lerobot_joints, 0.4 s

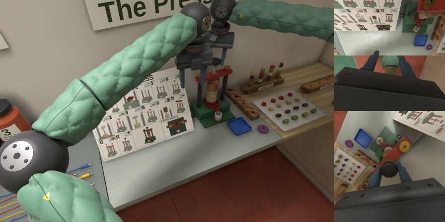R joints 119 32 -104 81 -67 94 -97, 873 -151 280, 1 1 -100, 58 82 2, 43. L joints 114 28 -88 94 112 -101 -125, 743 25 312, 0 0 -100, -23 -97 0, 57. Torso joints 563. Base. Camera 238 300 725, 69 -24 -69, -38 -92 -6
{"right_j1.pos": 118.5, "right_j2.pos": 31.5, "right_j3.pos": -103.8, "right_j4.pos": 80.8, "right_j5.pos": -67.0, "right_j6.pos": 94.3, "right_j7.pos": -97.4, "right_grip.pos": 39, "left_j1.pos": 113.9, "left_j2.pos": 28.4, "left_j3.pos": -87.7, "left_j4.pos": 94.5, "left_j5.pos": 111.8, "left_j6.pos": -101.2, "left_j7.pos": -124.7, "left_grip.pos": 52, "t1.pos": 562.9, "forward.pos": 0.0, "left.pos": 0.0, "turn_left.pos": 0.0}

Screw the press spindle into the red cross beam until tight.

{"right_j1.pos": 122.6, "right_j2.pos": 30.4, "right_j3.pos": -110.6, "right_j4.pos": 81.0, "right_j5.pos": -63.3, "right_j6.pos": 90.8, "right_j7.pos": -44.8, "right_grip.pos": 32, "left_j1.pos": 113.9, "left_j2.pos": 28.4, "left_j3.pos": -87.7, "left_j4.pos": 94.4, "left_j5.pos": 111.8, "left_j6.pos": -101.2, "left_j7.pos": -124.8, "left_grip.pos": 52, "t1.pos": 562.5, "forward.pos": 0.0, "left.pos": 0.0, "turn_left.pos": 0.0}
